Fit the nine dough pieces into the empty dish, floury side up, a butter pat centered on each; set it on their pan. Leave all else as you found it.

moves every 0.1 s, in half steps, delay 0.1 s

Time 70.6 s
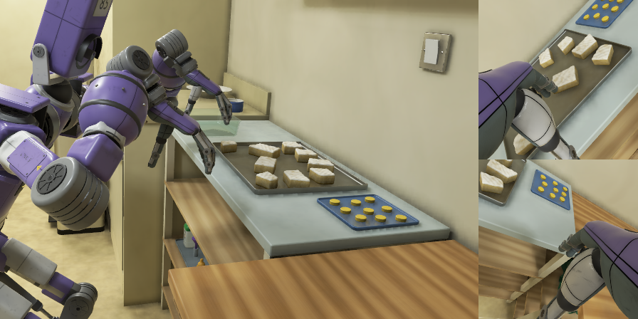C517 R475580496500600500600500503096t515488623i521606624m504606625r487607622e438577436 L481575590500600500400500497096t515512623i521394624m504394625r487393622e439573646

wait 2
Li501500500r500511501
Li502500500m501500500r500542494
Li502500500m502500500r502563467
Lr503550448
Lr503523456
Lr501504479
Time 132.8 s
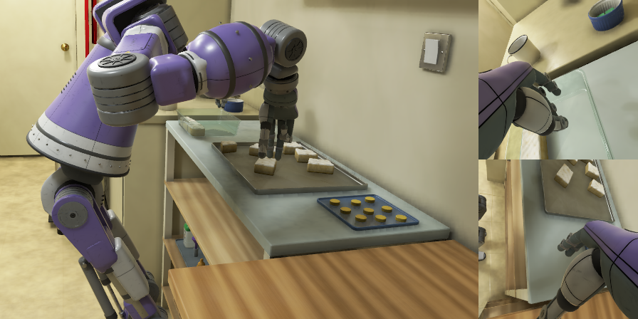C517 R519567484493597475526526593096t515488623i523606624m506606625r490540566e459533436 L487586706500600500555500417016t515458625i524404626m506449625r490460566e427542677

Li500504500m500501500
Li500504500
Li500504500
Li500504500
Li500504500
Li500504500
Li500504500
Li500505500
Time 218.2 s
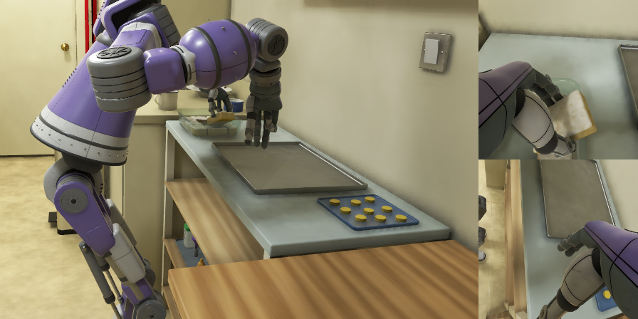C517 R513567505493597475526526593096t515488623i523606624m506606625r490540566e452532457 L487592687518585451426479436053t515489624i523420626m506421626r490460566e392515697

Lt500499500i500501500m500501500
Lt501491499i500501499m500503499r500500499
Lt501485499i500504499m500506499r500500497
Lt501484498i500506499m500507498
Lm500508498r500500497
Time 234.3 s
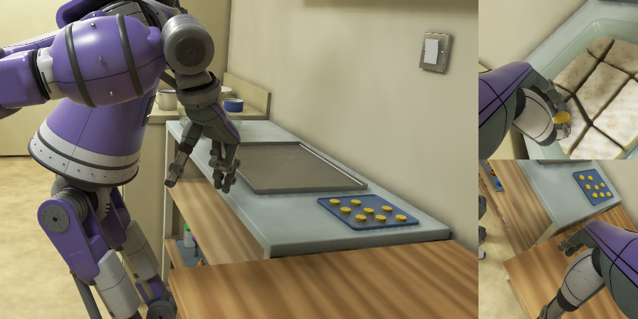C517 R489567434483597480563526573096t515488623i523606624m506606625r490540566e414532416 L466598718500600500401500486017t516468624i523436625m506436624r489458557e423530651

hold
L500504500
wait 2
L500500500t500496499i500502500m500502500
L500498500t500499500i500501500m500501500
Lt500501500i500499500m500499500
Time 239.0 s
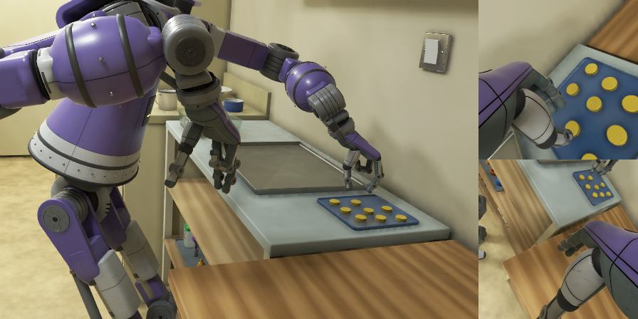C517 R489567434483596480563526573096t515488623i523606624m506606625r490540566e414532416 L580598533499600501400499497032t515477625i524430625m506430626r490460566e529534602

hold
hold
hold
L501518503
L500534504
L498538503499500502500
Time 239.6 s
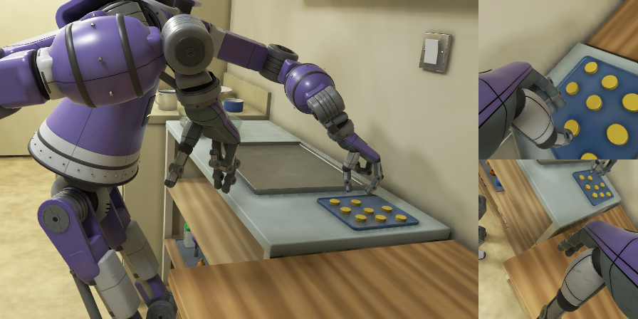C517 R489567434483597480563526573096t515488623i523606624m506606625r490540566e414532417 L580600534500600500400500497032t515477625i524430625m506430626r490460566e529535602

L499532502
L500526500
L500520500
L500510500
Lm500499500
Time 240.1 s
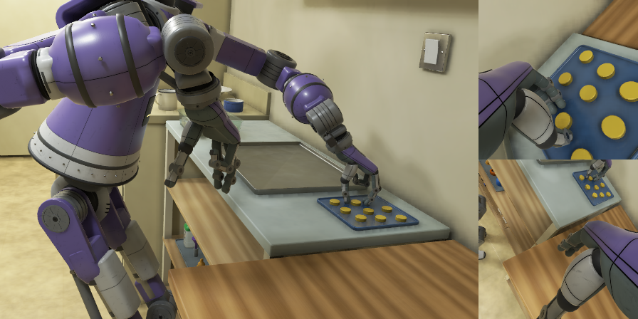C517 R489567434483597480563526573096t515488623i523606624m506606625r490540566e414532417 L580607534499600500400499497031t515477625i524430625m506430625r490460566e528539602

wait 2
Lt500494500i500505500m500505500
hold
Lm500505500
Lt500493499i500505500m500505500
Lt500493499i500505500m500505500
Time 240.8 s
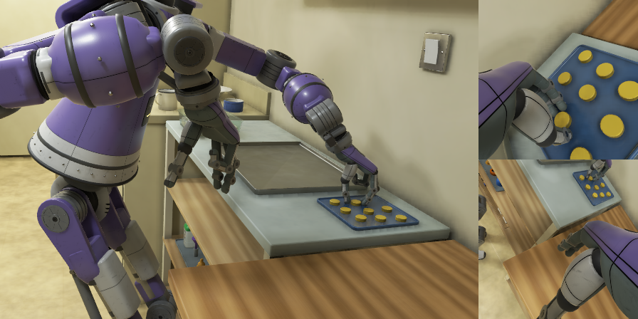C517 R489567434483597480563526573096t515488623i523606624m506606625r490540566e414532416 L580607534499600500400499497024t515475625i524435625m506435625r490460566e528539602

Lt500492499i500505500m500505500
Lt500499500i500505500m500502500
L499490502t501495498i500501499m500501499e503488502
L499462502t501491498i499502499m500502499r500500497e508474507
L495426509501496498500e506462517
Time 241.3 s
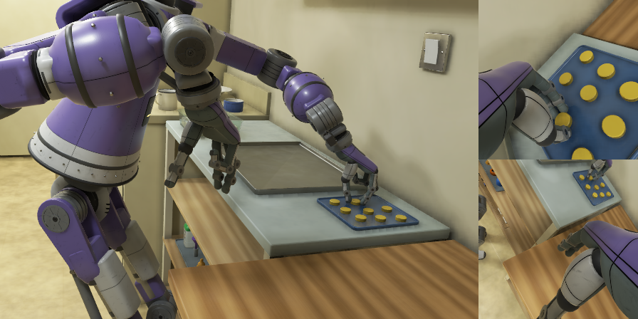C517 R489567434483596480563526573096t515488623i523606624m506606625r490540566e414532416 L580605534499600500400499497018t515471624i524439625m506439625r490460566e528538602

L487402525501490498500i499504499m500504499r500500497e502452532
L471416555500478500500r500500497e492458549
L453458591499462502500e477480565
L441490614501450503500r500500497e466496575
L441502618502448501500e461502572
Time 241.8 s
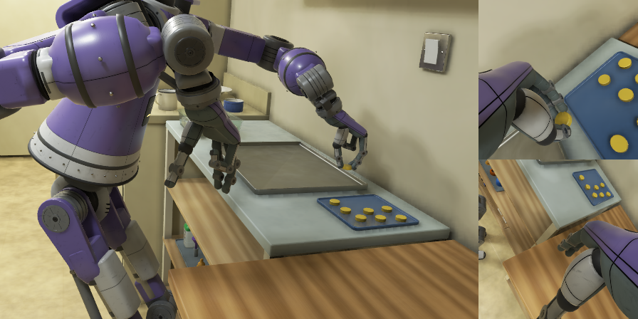C517 R489567434483597480563526573096t515488623i523606624m506606625r490540566e414532416 L571587552500600499404500471017t515470625i524438626m506439626r490460560e524529617

L438502622502448501500e456502574
L438502619502450501500r500499498e450500572
L437502621502448501500e443498571
L436502622502446501500e437494570
L435504624501446503500e429494567
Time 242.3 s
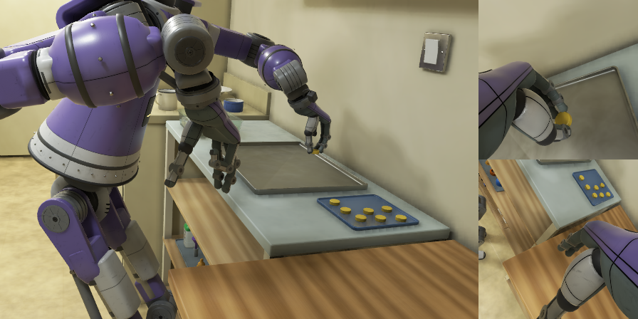C517 R489567434483597480563526573096t515488623i523606624m506606625r490540566e414532417 L554588584501600499429500430017t515470625i524438626m506439626r490459558e510529637

L438502619501450503500e425490562
L438502619502450501500e424480557
L438502619502448501500
L438502622502446501500
L437502621501448503500
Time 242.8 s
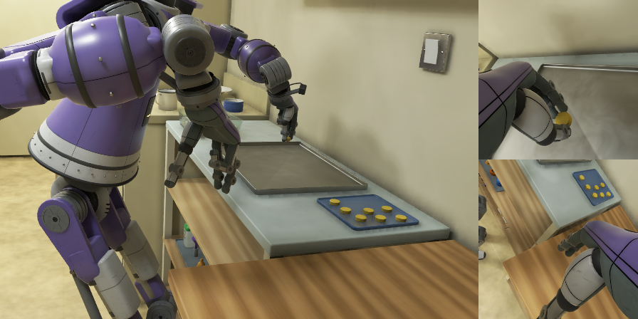C517 R489567434483597480563526573096t515488623i523606624m506606625r490540566e414532417 L537588617501600499470500405017t515470625i524438626m506439626r490459558e487524653

L438502619501450503500
L440500616502450501500
L439500617502448501500
L439502617500450500500
L438502619500450500500
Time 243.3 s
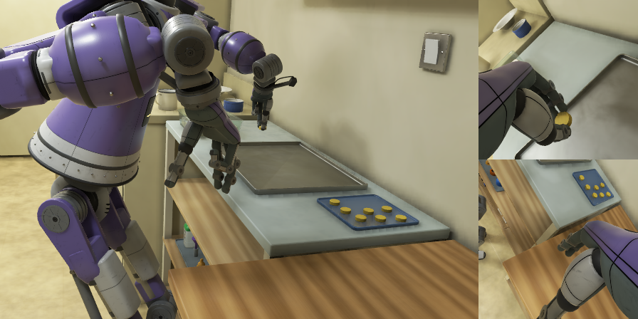C517 R489567434483597480563526573096t515488623i523606624m506606625r490540566e414532417 L520589649500600499517499401017t515470625i524438626m506439626r490459557e464515659

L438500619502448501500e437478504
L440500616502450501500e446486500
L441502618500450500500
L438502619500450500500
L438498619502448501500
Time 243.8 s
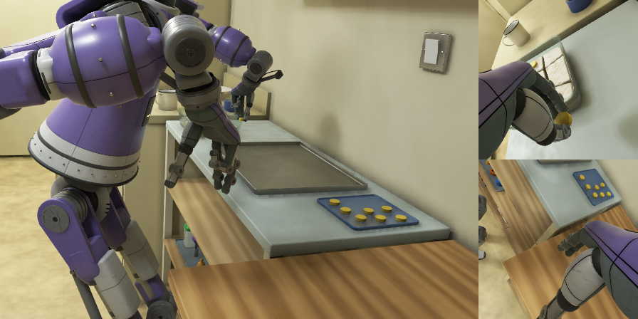C517 R489567434483597480563526573096t515488623i523606624m506606625r490540566e414532417 L504589682500600499561499421017t515470625i524438626m506439626r490459557e450510659

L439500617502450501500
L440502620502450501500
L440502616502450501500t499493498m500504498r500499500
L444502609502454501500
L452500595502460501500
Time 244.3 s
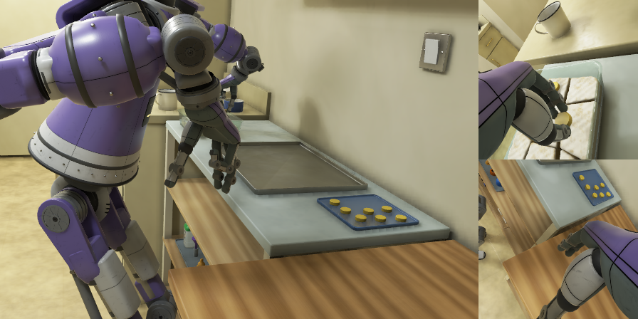C517 R489567434483597480563526573096t515488623i523606624m506606625r490540566e414532417 L487589713500600499590500457016t514470624i524438625m507439625r490458557e455512660

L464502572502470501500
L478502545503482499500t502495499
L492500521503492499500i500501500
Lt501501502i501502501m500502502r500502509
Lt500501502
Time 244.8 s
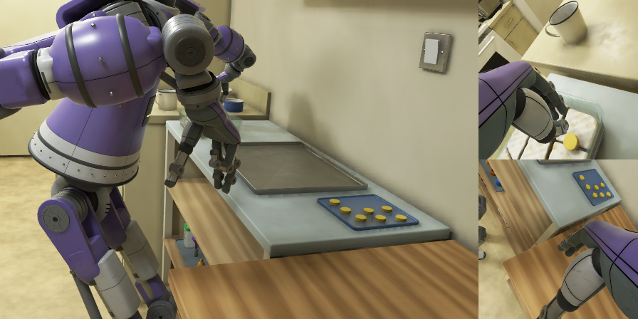C517 R489567434483597480563526573096t515488623i523606624m506606625r490540566e414532417 L481589724500600500596500472005t516463623i523442625m506443624r490458559e464516659

Lt499499501i500503500m500503501
Lt500495500i500505500m500505500
L503502495t500505500i500494500m500493500
L510504487t500512500i500487500m500486500
L516504481t500515500i500485500m500484500
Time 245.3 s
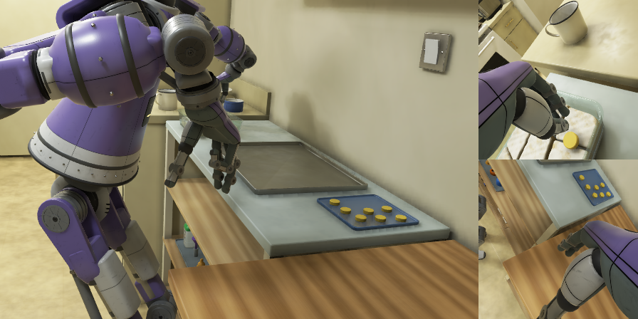C517 R489567434483597480563526573096t515488623i523606624m506606625r490540566e414532416 L482589723500600500596500472006t515464624i524443625m507443625r490460566e463516659

L516504481i500490500
L510504487
hold
hold
hold
hold
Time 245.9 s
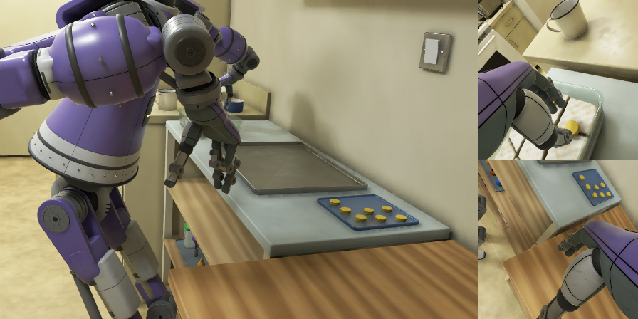C517 R489567434483597480563526573096t515488623i523606624m506606625r490540566e414532416 L485590720500600500596500472032t515477624i524430625m507430626r490460566e463515659

L502516497
L501532494498500499500
L500538496
L498532499
L498526499
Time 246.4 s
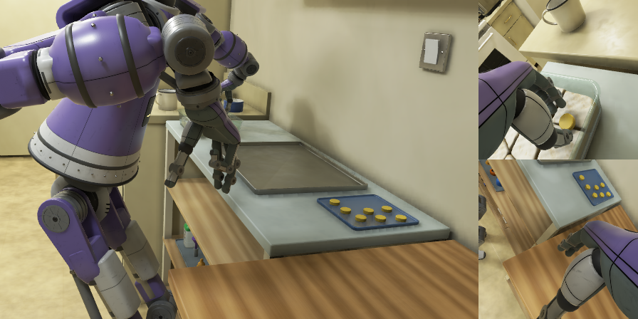C517 R489567434483597480563526573096t515488623i523606624m506606625r490540566e414532417 L485597719501600500596499472032t515477624i524430625m507430626r490460566e466517659

L500518500
L500510500
Lm500499500
hold
hold
Lt500495500i500504500m500504500
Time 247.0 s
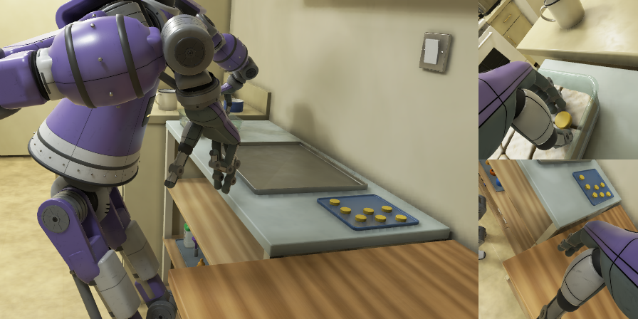C517 R489567434483597480563526573096t515488623i523606624m506606625r490540566e414532417 L484599719501600500596499472032t515477624i524431625m506430625r490460566e467518659

hold
Lt500494500m500504500
Lt500494500i500504500m500504500
Li500504500m500504500
Lt500494499i500504500m500504500
Lt500493499i500504500m500505500
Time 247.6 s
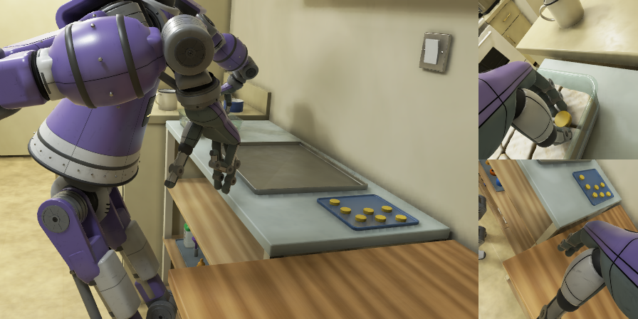C517 R489567434483597480563526573096t515488623i523606624m506606625r490540566e414532417 L485599719501600500596499472023t515474625i524436625m506437625r490460566e466518659

Li500504500m500505500
Lt500498499i500500501m499500500
Lt501494498i500501499m500501499r500500499
Lt501493498r500500497
Lt501493499m500502499
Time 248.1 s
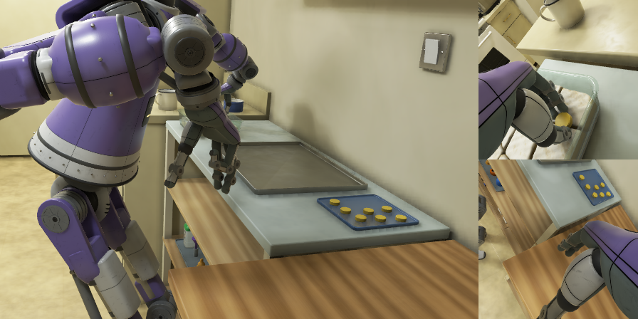C517 R489567434483597480563526573096t515488623i523606624m506606625r490540566e414532416 L484599719501600500596499472018t515472624i524439625m506440625r490460566e467518659

Li499502500r500500497
Lr500500497
hold
L503498499
L501482498r500499498
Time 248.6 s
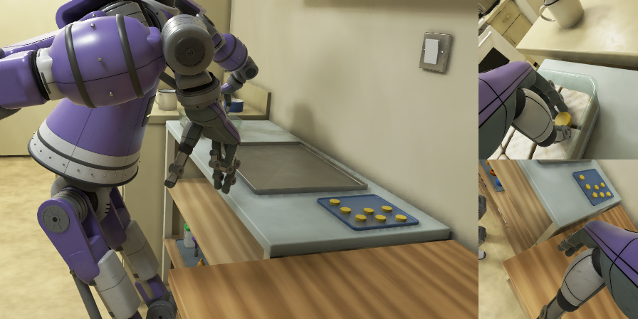C517 R489567434483597480563526573096t515488623i523606624m506606625r490540566e414532416 L485599719501600500596499472017t515471624i523438625m506440625r490460561e466518659

L498462503
L491448511
L487456518
L484478523502500501500
L488496521
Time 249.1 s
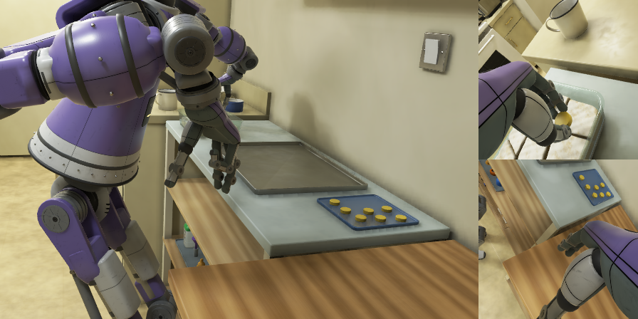C517 R489567434483597480563526573096t515488623i523606624m506606625r490540566e414532416 L483589722501600500596499472017t515471624i523438625m506439625r490459559e463515659

hold
hold
hold
Lt499495499i500503499
hold
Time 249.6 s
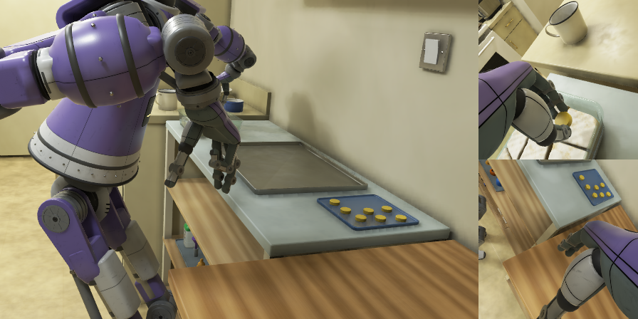C517 R489567434483597480563526573096t515488623i523606624m506606625r490540566e414532416 L482589724500600500596500472017t515471624i523438625m506439625r490459559e464516659

L500502500
L500516500
L500532500r500500501
L502536501
L502532501t501495499
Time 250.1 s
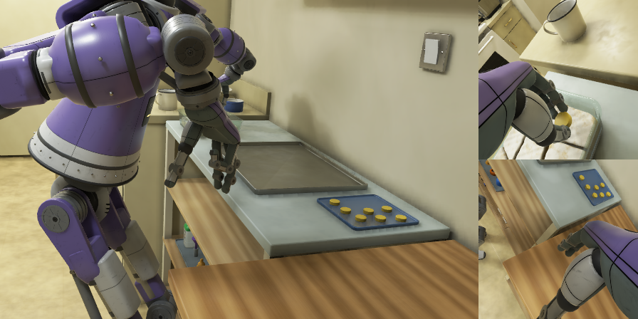C517 R489567434483597480563526573096t515488623i523606624m506606625r490540566e414532417 L481593724500600500596500472017t514471625i524439625m506439625r490459560e465517659

L500526500
L498520499
hold
hold
hold
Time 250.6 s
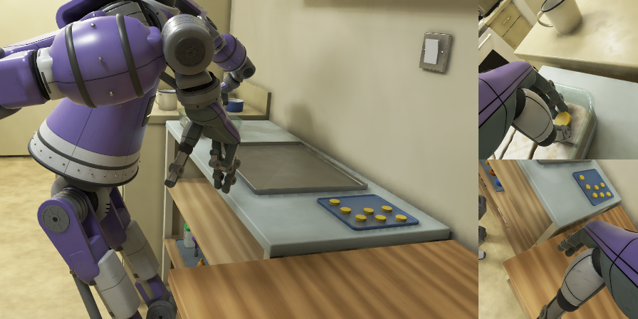C517 R489567434483597480563526573096t515488623i523606624m506606625r490540566e414532417 L481599724500600500596500472017t514471625i524439625m506439625r490459560e468520659

Lt500496499i500502499
Lt500499500i500501500m500501500
L500498500t500501500i500499500m500499500
Lt500501500i500499500m500498500
L500498500t500502500i500498500m500498500
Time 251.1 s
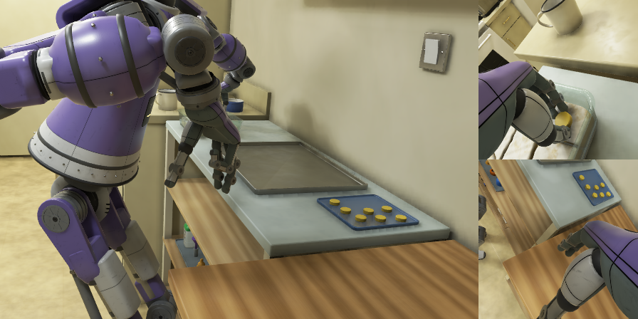C517 R489567434483597480563526573096t515488623i523606624m506606625r490540566e414532417 L481599724500600500596500472020t514473625i524437625m506438625r490459560e468519659

L500492500t500503500i500497500m500497500
L502468497t500505500i500494500m500493500r500500501
L506448490499504502500i500494500m500493500r500501503
L522452464499518502500t501502500r500501504
L539464435500530500500t501500500r500501504
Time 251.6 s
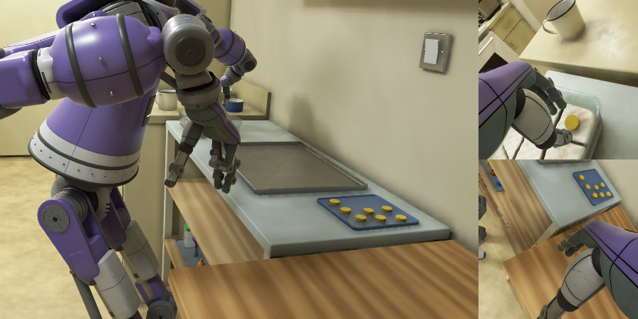C517 R489567434483596480563526573096t515488623i523606624m506606625r490540566e414532416 L484590720499600500594501466032t514477625i524431625m506430625r490459563e461514660

L551478412501538498500
L559492398498544499500
L564500387497548501500r500500501
L563502388500548500500
L563502388498550499500e500504500
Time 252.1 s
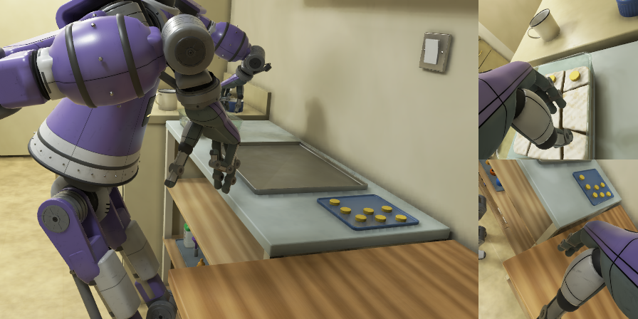C517 R489567434483596480563526573096t515488623i523606624m506606625r490540566e414532416 L499587693500600501573501432032t515477625i524430625m506430625r490460566e452508659

L564500387497550501500
L562500385497550501500
L561502383498550499500
L560502384500548500500
L559502386499548502500
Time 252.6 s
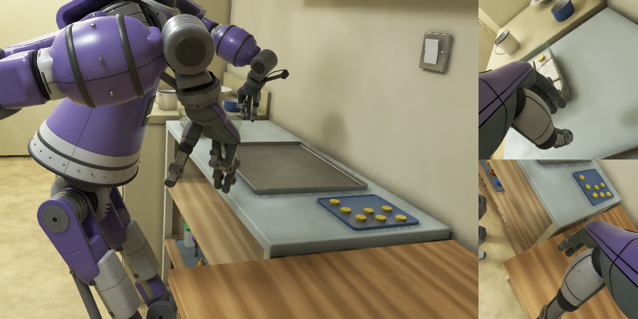C517 R489567434483596480563526573096t515488623i523606624m506606625r490540566e414532416 L516587662500600501534501406032t515477625i524430625m506430625r490460566e459511660

L558500383497550501500
L556500384498550499500
L553500385500550500500
L553502385500550500500
L553502385498550499500e579534473
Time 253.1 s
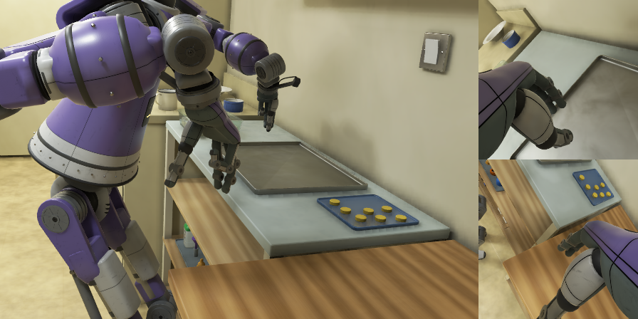C517 R489567434483596480563526573096t515488623i523606624m506606625r490540566e414532416 L531587630500600501487501401032t515477625i524430625m506430625r490460566e477521657

L551500384498548499500
L549498383500548500500
L546502381499550502500
L546502381498550499500
L545500382498548499500e573520444
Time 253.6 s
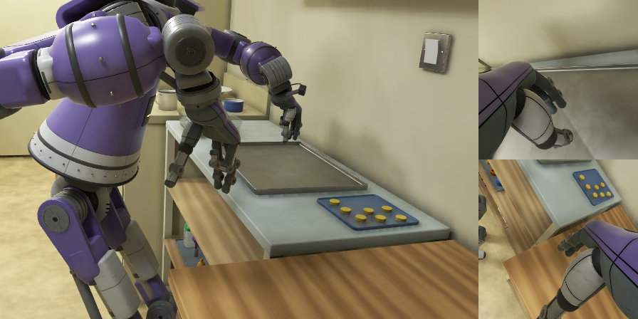C517 R489567434483596480563526573096t515488623i523606624m506606625r490540566e414532416 L545587598500600500444500417032t515477625i524430625m506430625r490460566e499531645

L543500381498550499500e570516437
L544500377498552499500e568512434
L542500380500548500500e561510434
L541500378500550500500e557508429
L540500379498550499500e548504431
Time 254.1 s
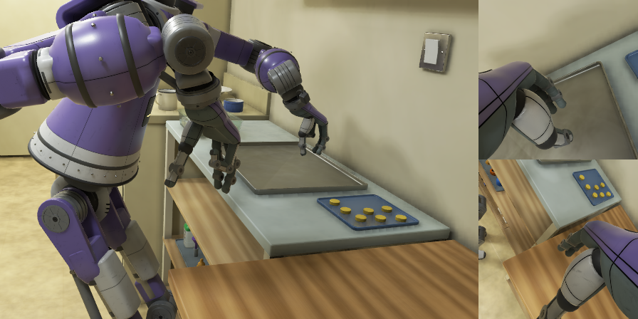C517 R489567434483596480563526573096t515488623i523606624m506606625r490540566e414532416 L556587565500600501412500452032t515477625i524430625m506430625r490460566e518534626

L540502379498550499500e545502429
L539516385498546499500e534508432
L532538396497542501500e525518436
L527548416498536499500e516520447
L519546446498524499500
